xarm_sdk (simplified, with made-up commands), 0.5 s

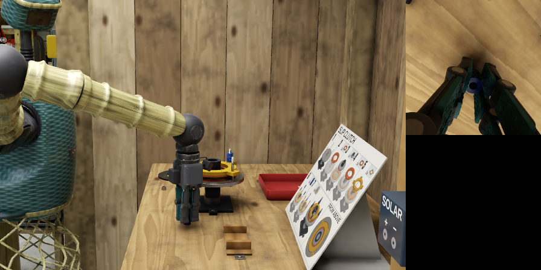R 663 -364 35, 0 0 -100, 56 -83 0, 14. Base. Camera 881 -1688 512, -13 97 -19, 99 14 1
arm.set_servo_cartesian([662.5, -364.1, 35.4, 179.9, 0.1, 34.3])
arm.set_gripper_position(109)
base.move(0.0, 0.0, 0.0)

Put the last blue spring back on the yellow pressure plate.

arm.set_servo_cartesian([686.6, -332.0, 156.5, 179.9, 0.1, 34.2])
arm.set_gripper_position(0)
